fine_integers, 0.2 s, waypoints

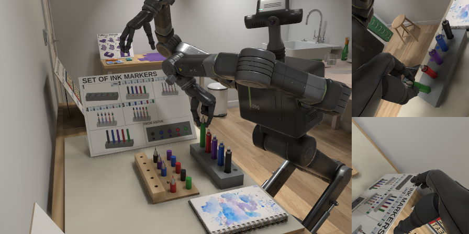R 449 -339 373, 0 0 -100, 100 0 0, 96, tips 15 -12 123, 21 106 124, 4 106 125, -13 107 122, -28 104 102. L 374 -53 139, 0 0 -100, 59 -81 0, 4, tips 16 -33 124, 17 -59 126, 6 -45 62, -10 -43 56, -22 -42 51. Base. Camera 1026 709 536, -54 -77 -35, -81 58 -2
44859,-33946,37273,22211,22215,39,9600,1496,-1204,12306,2110,10564,12424,395,10633,12533,-1254,10668,12163,-2814,10436,10223,37405,-5281,13857,29815,9775,-17,394,1635,-3323,12439,1678,-5923,12561,631,-4510,6235,-981,-4301,5551,-2213,-4188,5070,0,0,0

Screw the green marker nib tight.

44970,-33910,37222,22210,22225,-27,9600,1492,-1200,12307,2112,10562,12425,393,10631,12533,-1256,10666,12164,-2815,10434,10224,37404,-5279,13860,30470,7542,-31,0,1635,-3423,12439,1678,-5823,12561,630,-4511,6225,-989,-4319,5521,-2154,-4107,5124,-12,-1,-1
